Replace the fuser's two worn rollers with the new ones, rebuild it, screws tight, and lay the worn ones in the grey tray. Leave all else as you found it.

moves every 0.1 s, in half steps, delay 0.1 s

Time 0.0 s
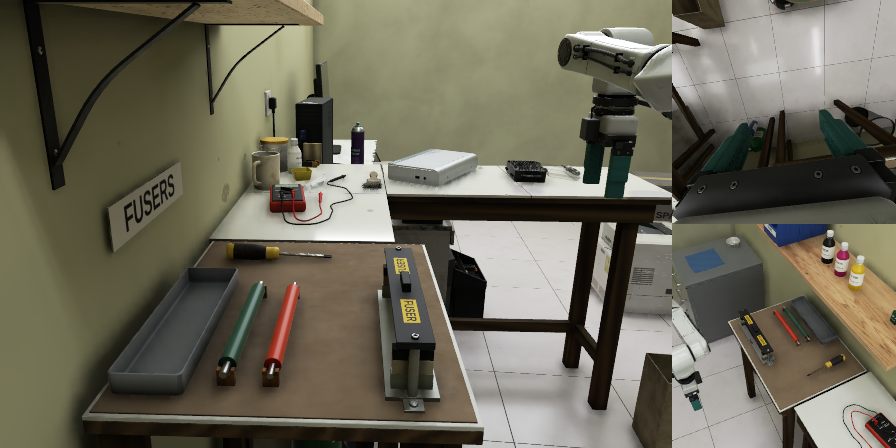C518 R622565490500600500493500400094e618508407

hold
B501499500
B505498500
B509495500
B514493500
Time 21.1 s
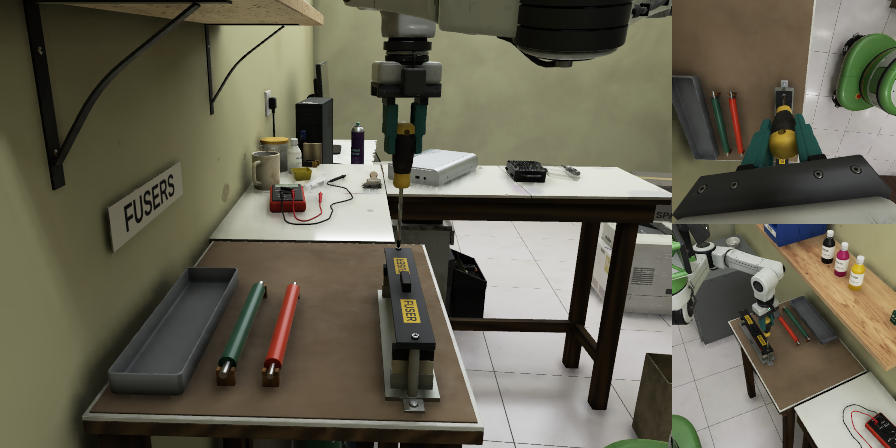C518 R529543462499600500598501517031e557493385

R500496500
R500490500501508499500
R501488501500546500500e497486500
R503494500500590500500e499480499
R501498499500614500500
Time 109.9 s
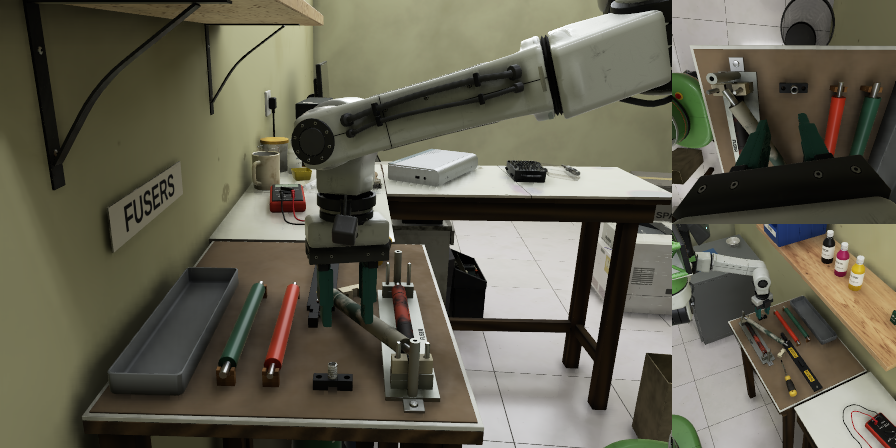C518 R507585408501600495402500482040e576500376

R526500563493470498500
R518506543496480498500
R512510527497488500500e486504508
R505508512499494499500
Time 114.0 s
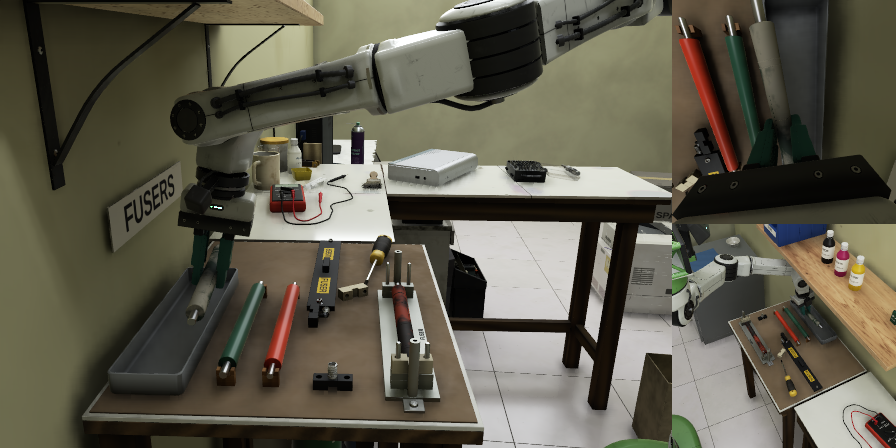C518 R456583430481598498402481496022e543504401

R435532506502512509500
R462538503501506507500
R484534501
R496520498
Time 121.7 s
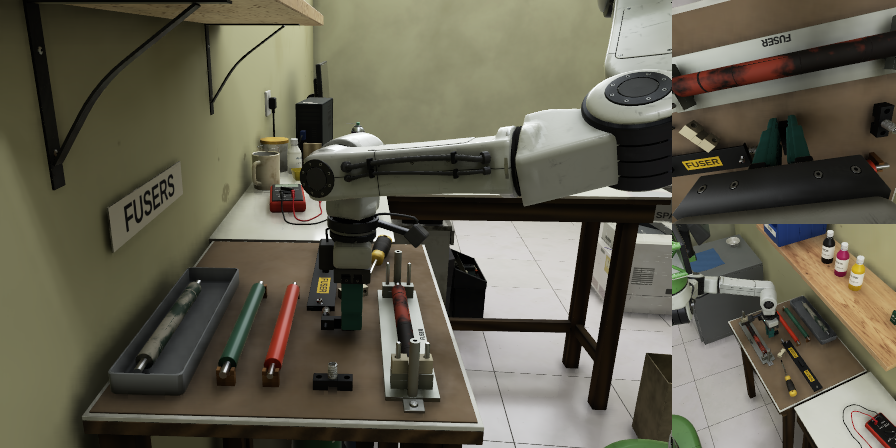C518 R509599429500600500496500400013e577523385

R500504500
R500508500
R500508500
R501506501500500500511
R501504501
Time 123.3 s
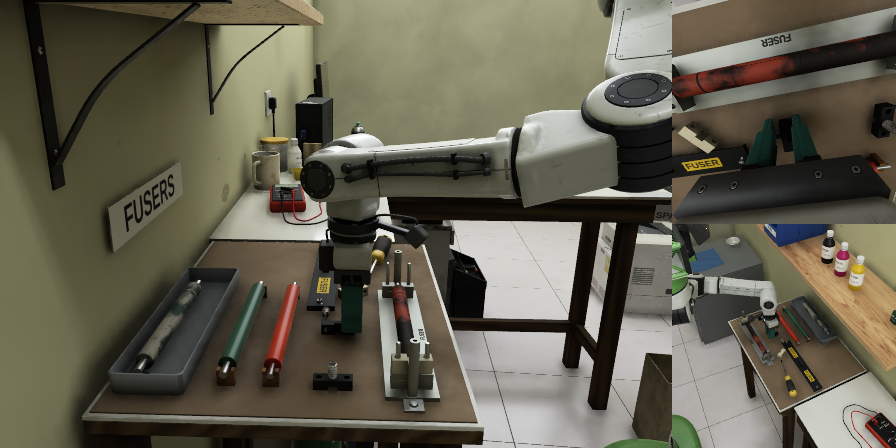C518 R509599429500600500496500400024e577523385

R499472501492528491500
R497478500486540488500
R499486501484548485500
R497490500481552482500
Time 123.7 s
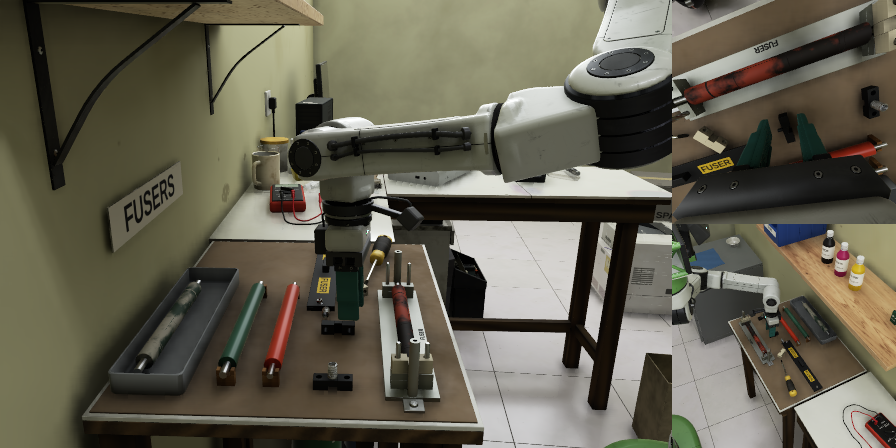C518 R509594429505600494478495403042e570516384

R496494501481554482500
R494494500481556482500
R496496501481556482500e445466526
R493496501482554484500
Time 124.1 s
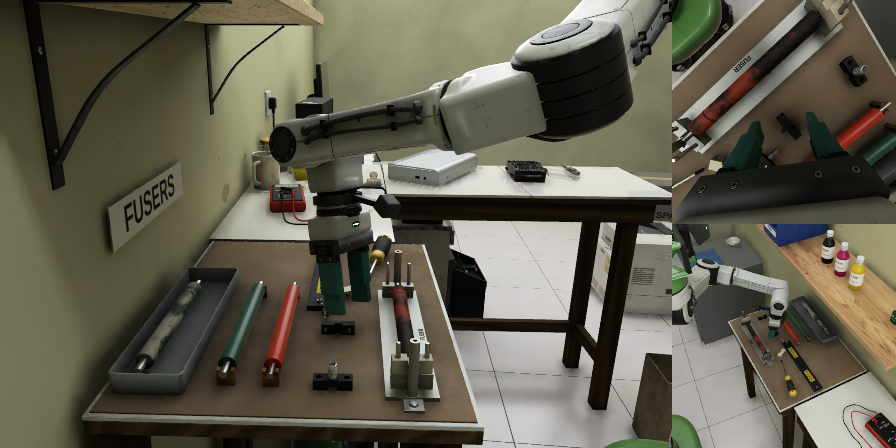C518 R508592429511597477441488420060e559510389

R493496501482554484500
R493498501481554482500
R493498501481554482500
R493498501481554482500
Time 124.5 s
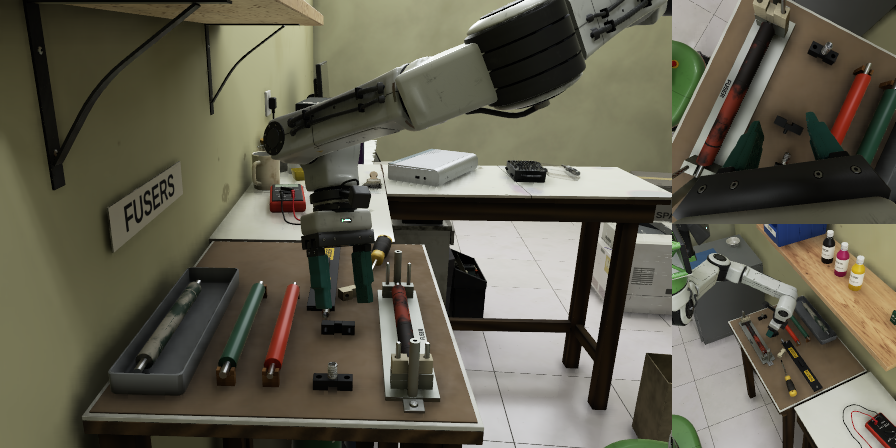C518 R506592429510591460414488451060e549504395

R491498502482554484500e460476534
R490502504485548487500e465480533
R491504502486540488500
R496508501489530491500
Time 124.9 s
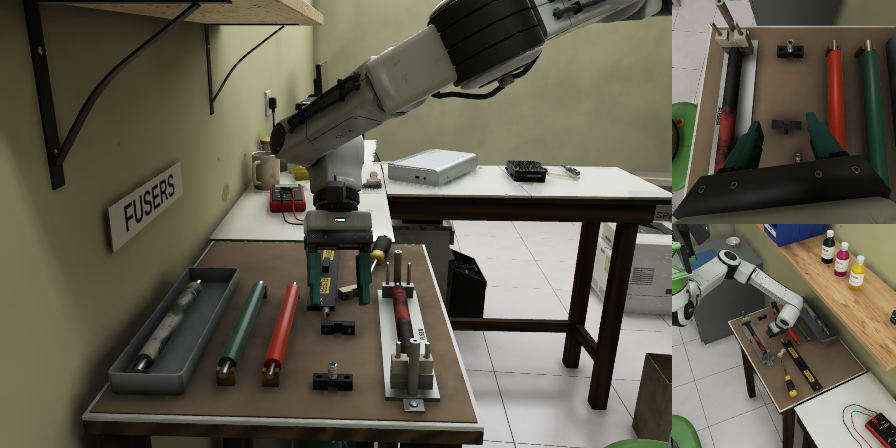C518 R505592430502584446401495488060e541500402

R497510500493520493500
R497508500497510497500
hold
hold
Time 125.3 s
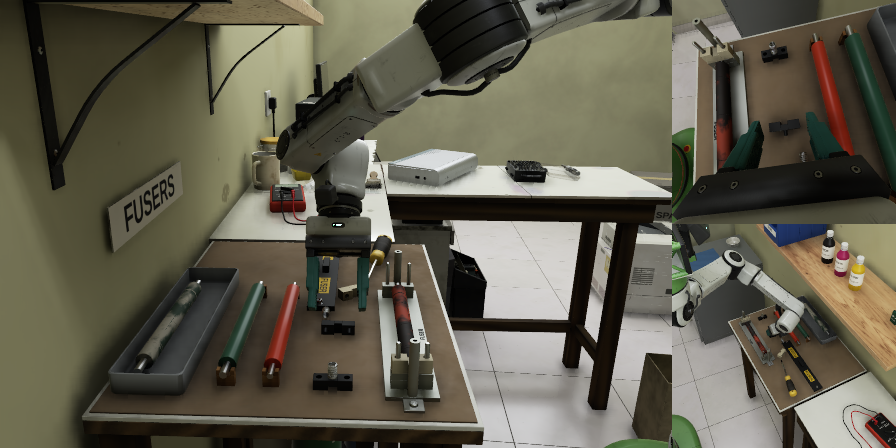C518 R504594430498581441400500505060e538499405

hold
R503514500
R504528502500502500500
R504530502
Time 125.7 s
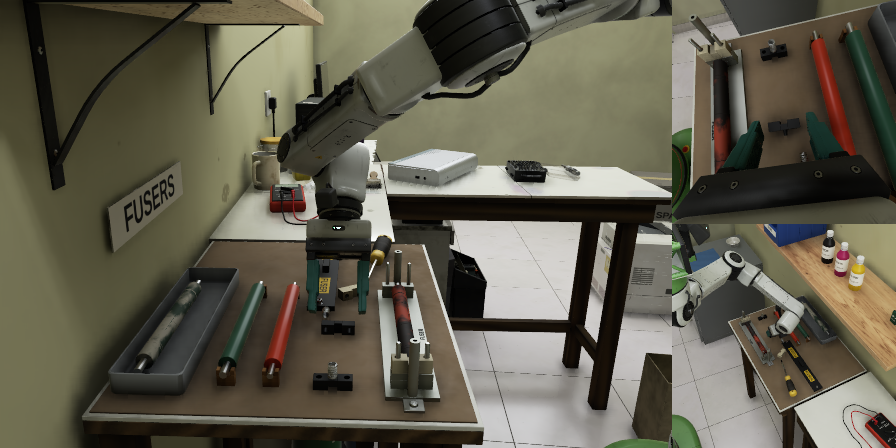C518 R504596430497581441400500505060e538500405

R503524500500500500460
R501514499500500500460
R500506500500500500460
hold
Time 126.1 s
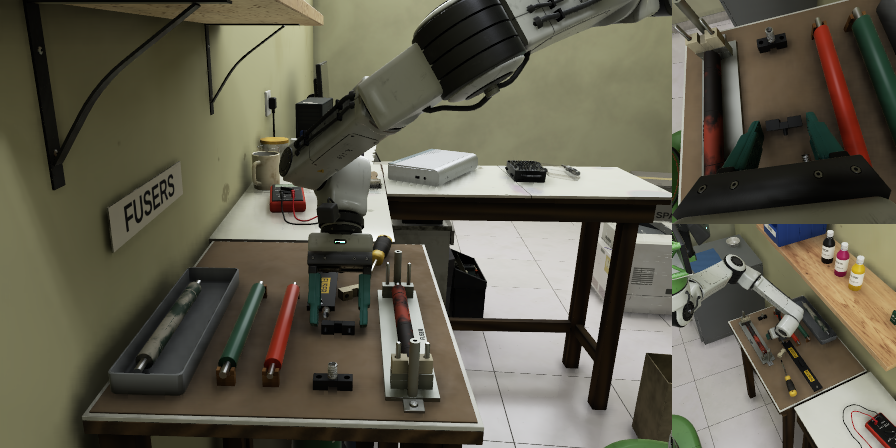C518 R504600430497581441400500505057e539504406

R500500500500500500460
R500500500500500500490
R500500500500500500490
R500500500500500500490
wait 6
R500496500
R500492500
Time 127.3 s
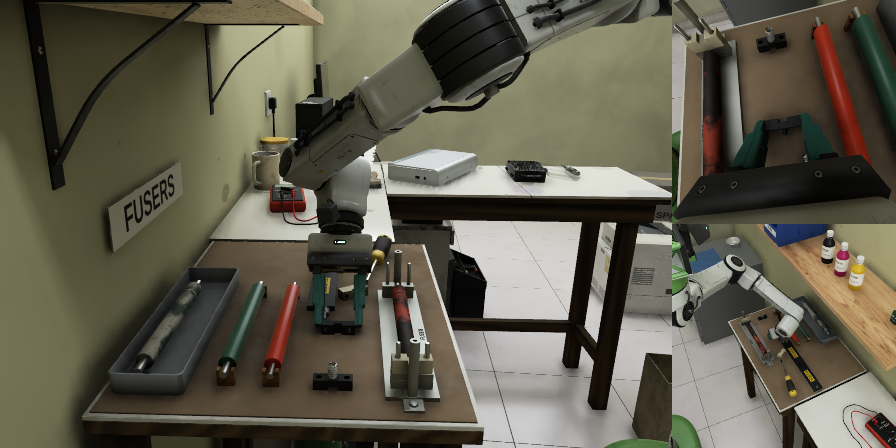C518 R504600430497581441400500505047e538504406

R500488500503500500500
R500486500511500500500
R500484500524500500500
R500482497538500497500
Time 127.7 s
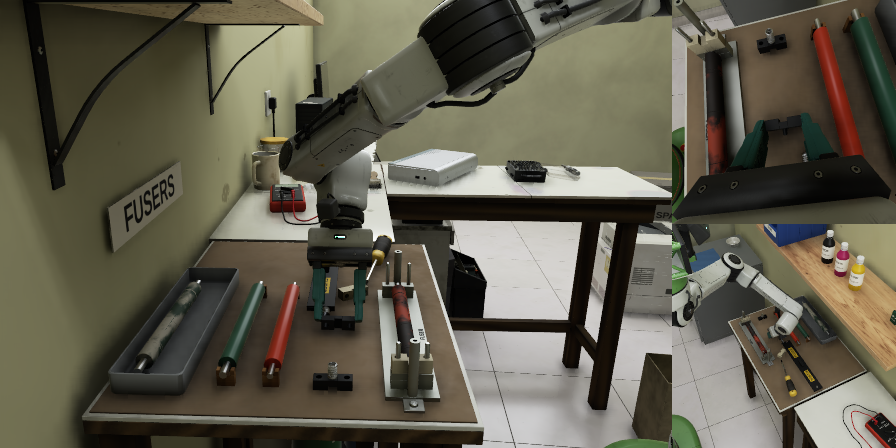C518 R504598430497584446400500505047e540502404

R501484499548500496500e565486429
R501486499557500497500e579496427
R500488500561500498500e590510430
R499492499564498498500
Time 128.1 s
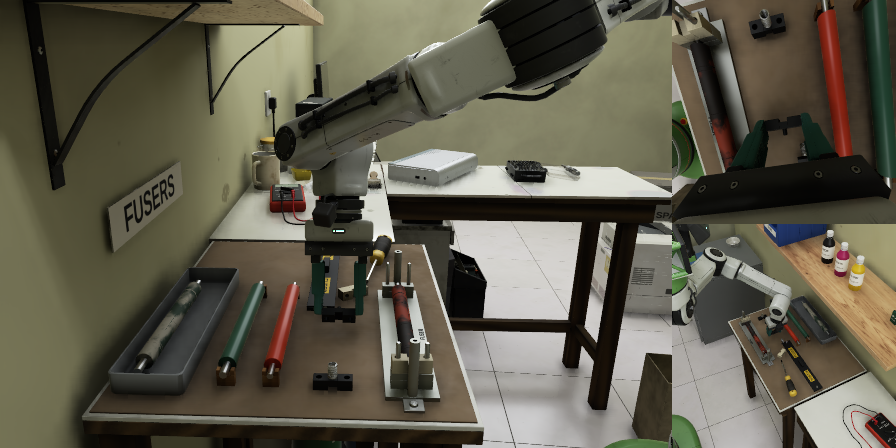C518 R504595430500598478400501506047e552500390

R499496499565500497500
R497500497564500498500
R497502497564500498500
R499506499562500497500
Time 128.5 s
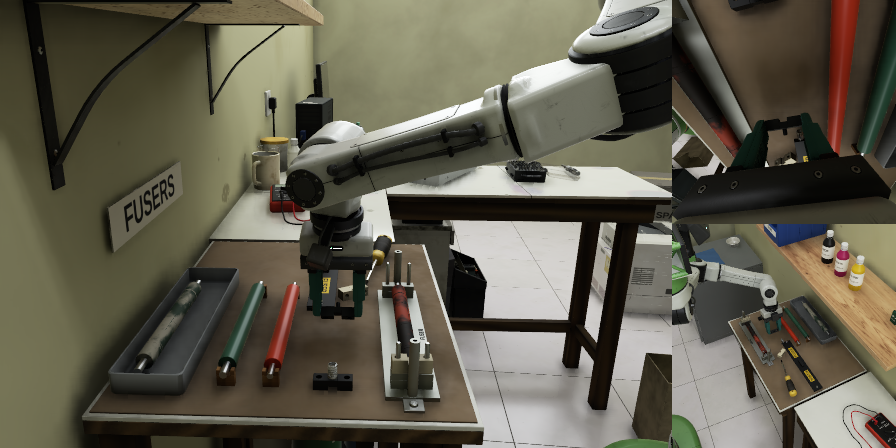C518 R504594430502597524400500505047e571509381

R500508500560500497500
R500512500552500498500
R500514500543500499500
R500518500530500500500e501534521
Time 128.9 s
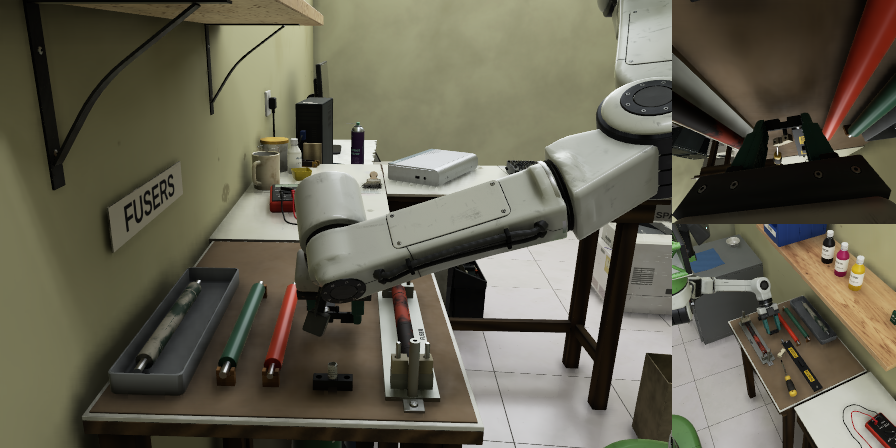C518 R504596429503579561400500505047e580525384

R501518501518500499500
hold
hold
hold
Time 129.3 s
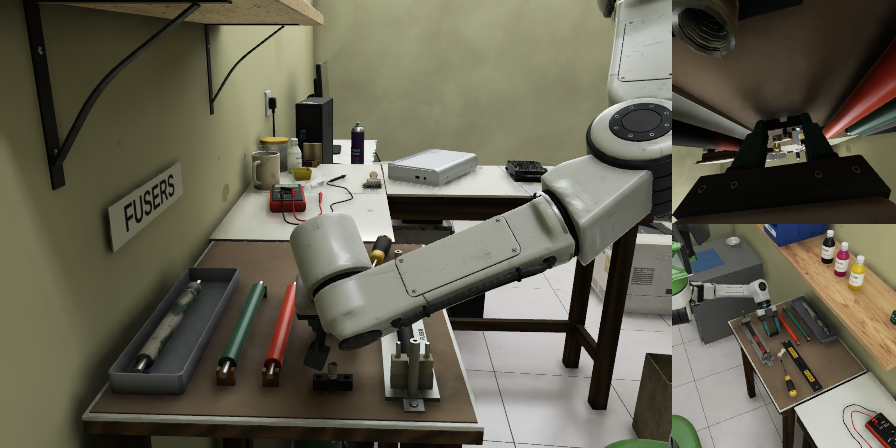C518 R504599429504572570400500505047e580530388

R500500500
hold
R500502500
R500504500
R500506500
R500506500500500500511
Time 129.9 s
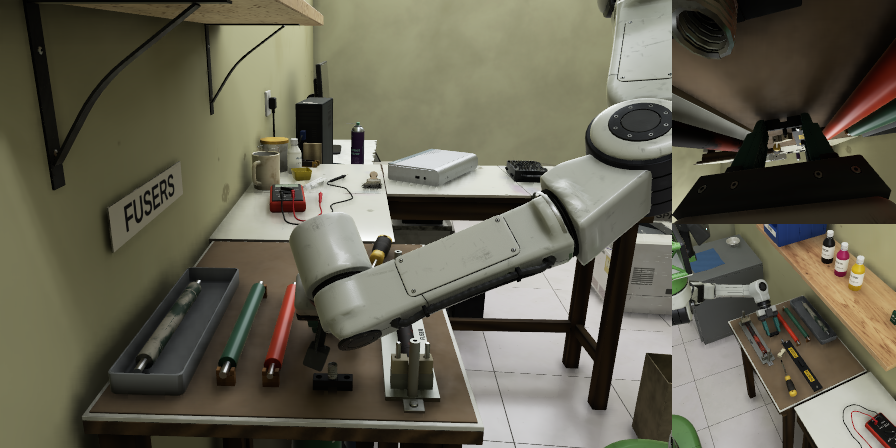C518 R504599429504572569400500505047e580530388

hold
hold
hold
R500500500
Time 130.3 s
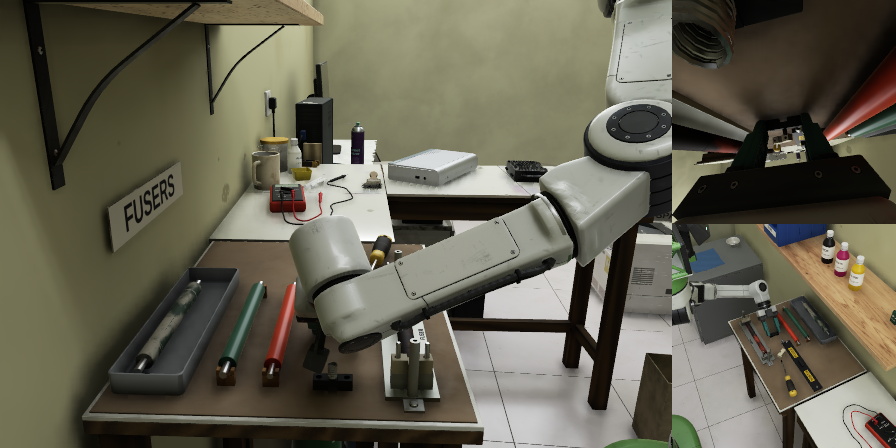C518 R504600429504572569400500505051e580530388

hold
hold
hold
R500494500
R500488500
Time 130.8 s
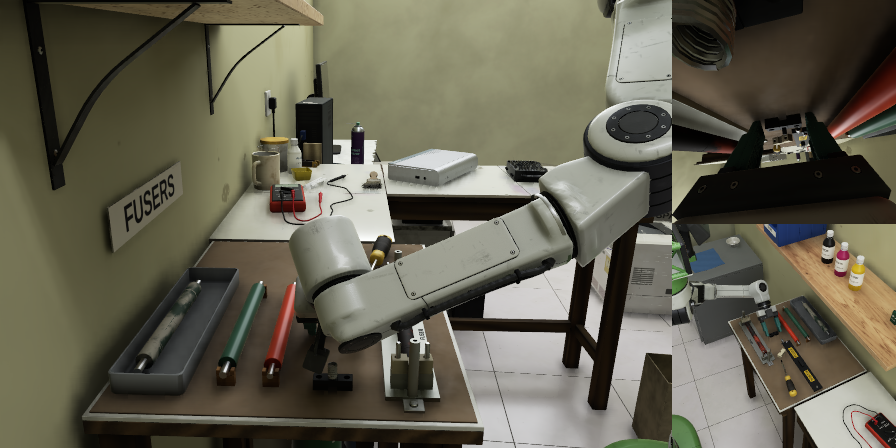C518 R504600429504572569400500505058e580530388

R500480500
R500472503500500500468
R495468521
R489472541
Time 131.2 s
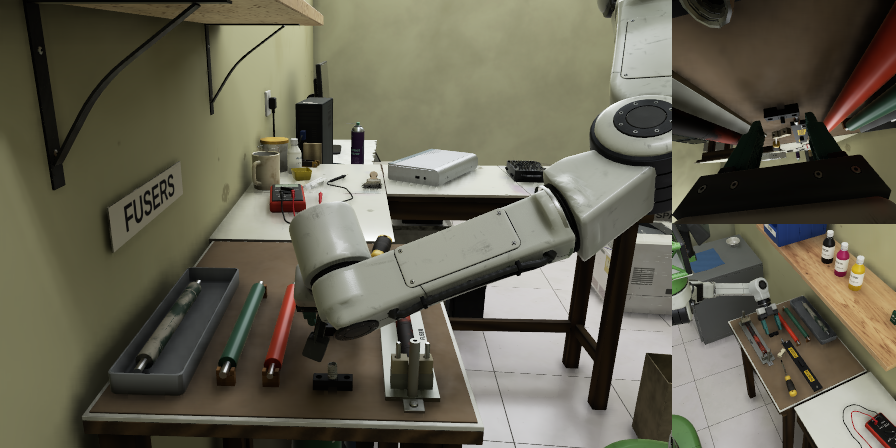C518 R504595430504572569400500505058e580529387

R484484559e487498507
R482496566501498501500e481504512
R487510550
R492518529
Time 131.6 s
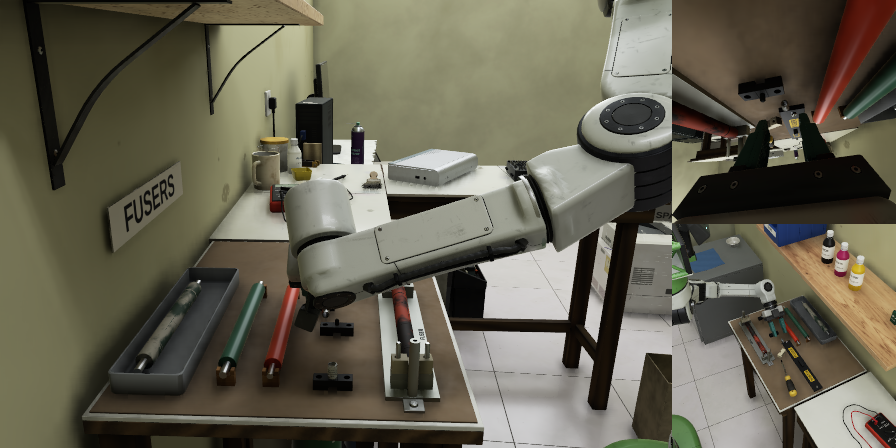C518 R500593442503572569400500505038e578529388

R497514511
hold
hold
hold
R500506500
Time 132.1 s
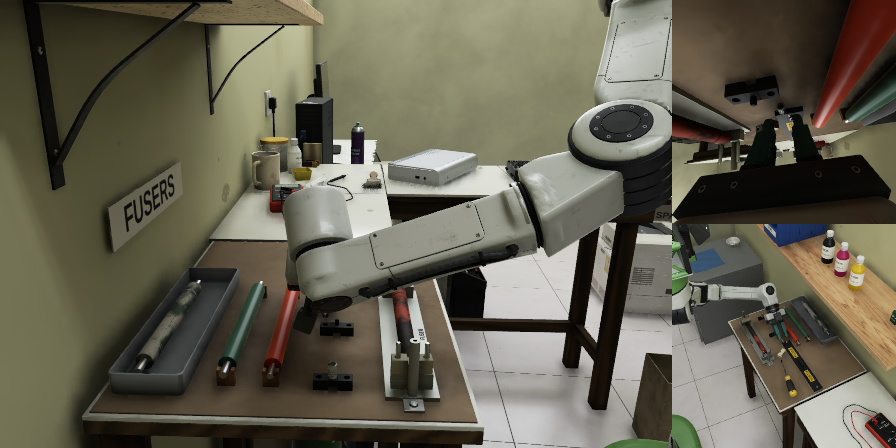C518 R500595444503572570400500504026e577531390

R500514500
R501516501
R501514501
R500514500499500499500
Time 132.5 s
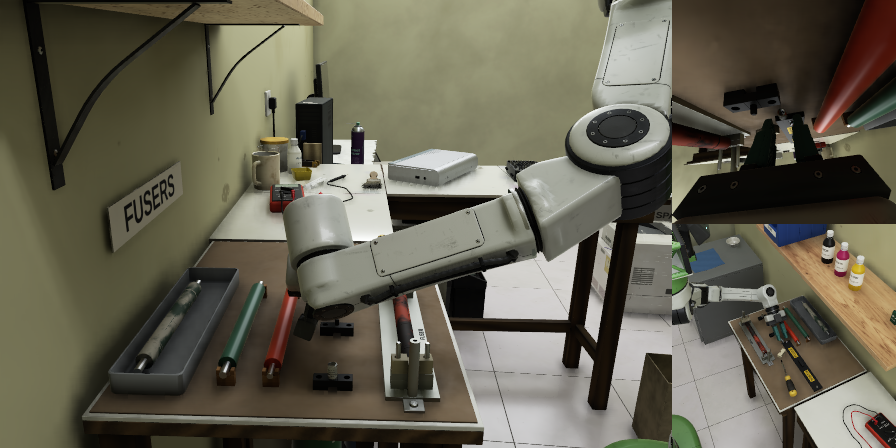C518 R500598444503572570400500504026e576532391

R500512500
R500508500
hold
hold
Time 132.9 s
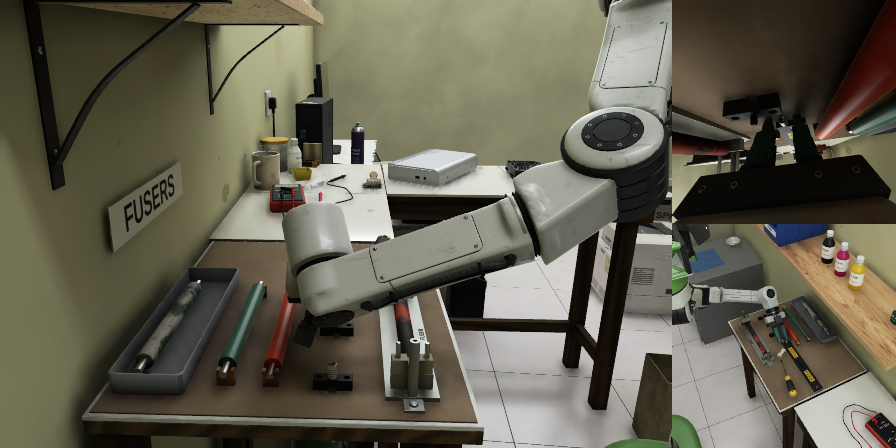C518 R500600444503572569400500504026e576533392

R500500500500500500474
hold
hold
hold
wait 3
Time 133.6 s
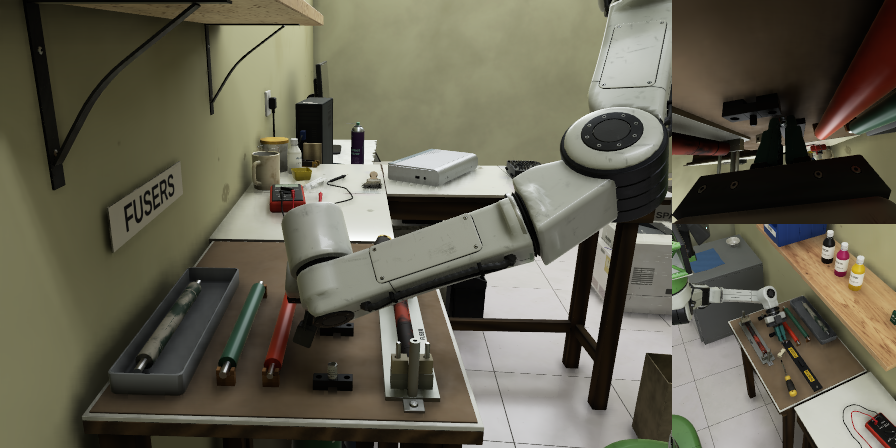C518 R499600444503572569400500504011e576533392

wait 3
R501498501
R501494501
R500488500
R499482499499500501500
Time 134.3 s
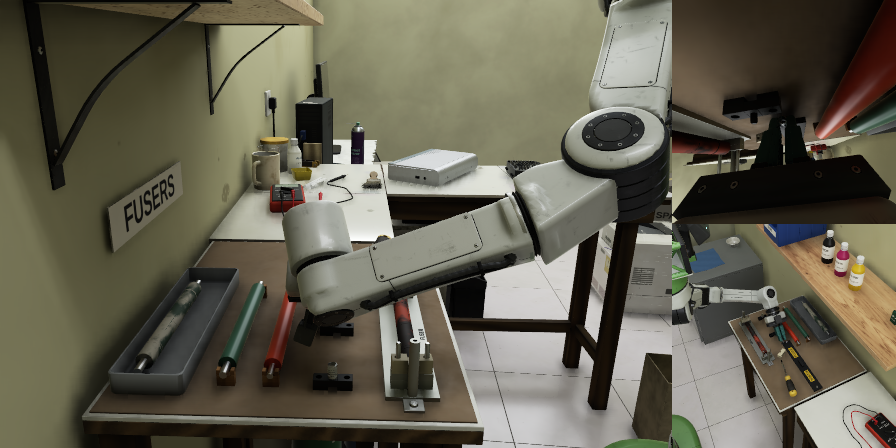C518 R500599444503572569400500504010e576533392

R502478496487500501500
R502476493474500502500e495456472
R503476489462500503500e486436464
R506478486452500501500e473420465
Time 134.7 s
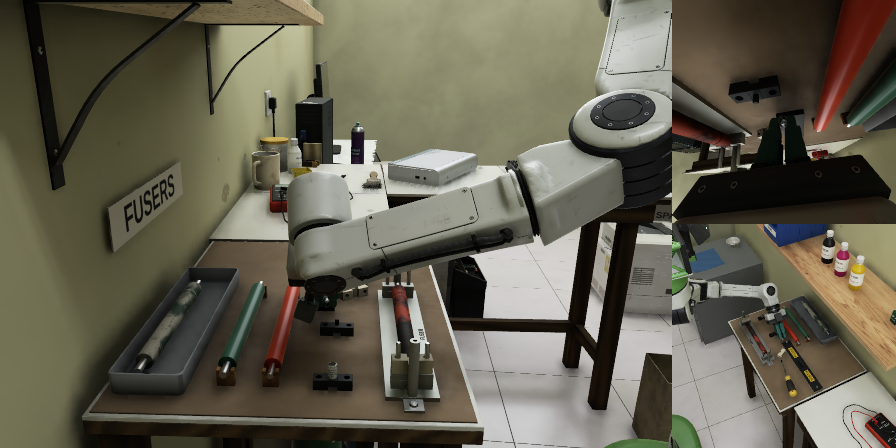C518 R500595443502580560400500504010e576528388

R506480483443500501500
R505482482439500502500
R505486482438500503500
R508488482436500502500
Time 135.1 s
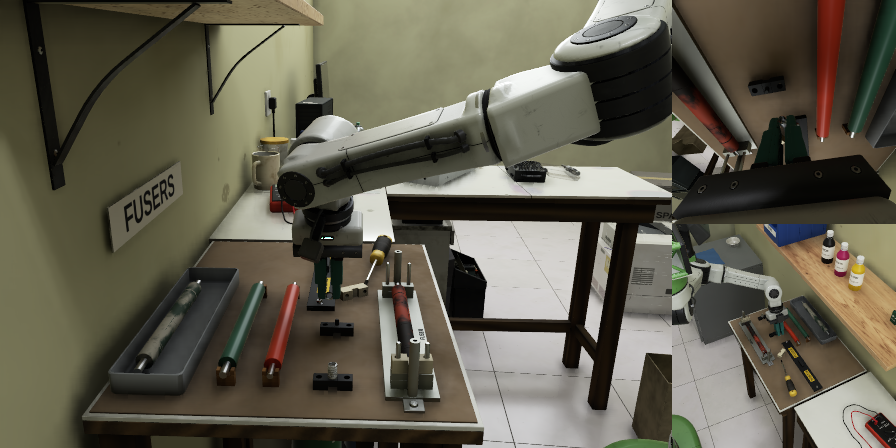C518 R501591439501597523400500504010e568510383

R506490480438500500500
R506494480438500500500e413440550
R506500480436500502500
R505502482436500502500
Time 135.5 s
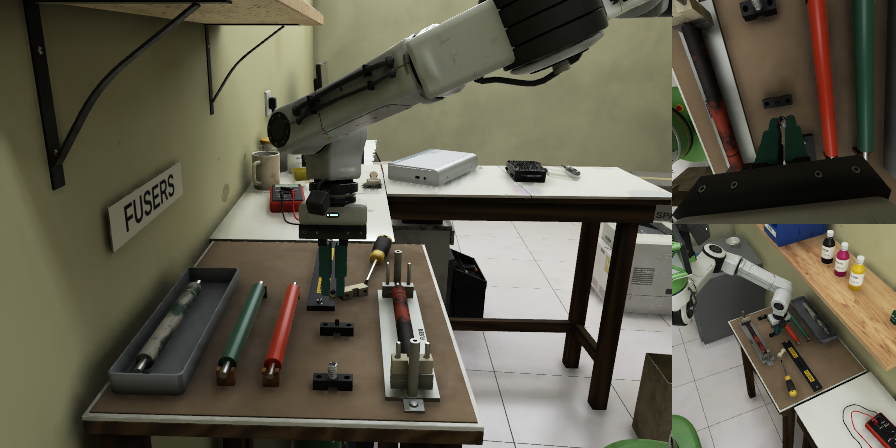C518 R502590435499598478400500505010e552496390

R506502483439500502500
R508504485443500503500
R508506488453498502500
R505510490463498501500
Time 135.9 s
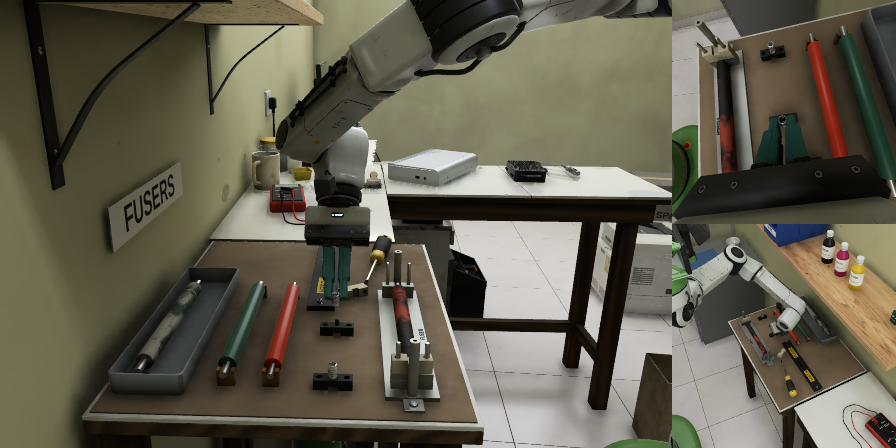C518 R503591432497580440400500505010e536494406

R502516493476500500500
R503518497486500499500
R503512497
hold
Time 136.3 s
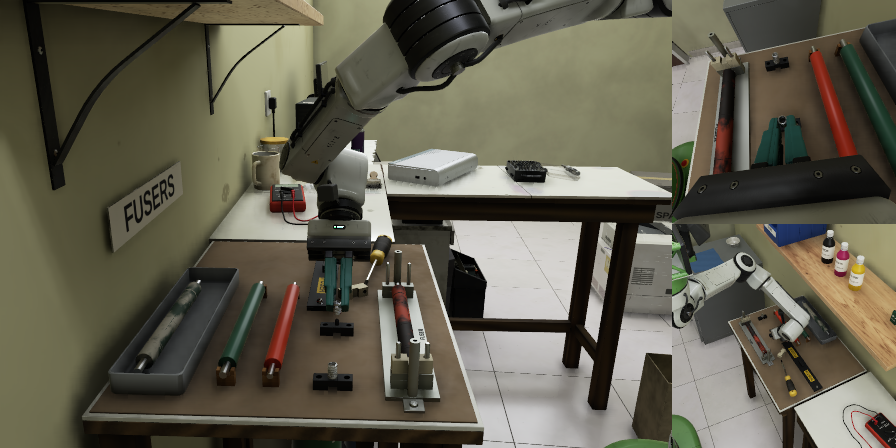C518 R504594431497569428400500504010e531499415

hold
R501500501
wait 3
R499500499
R500502497
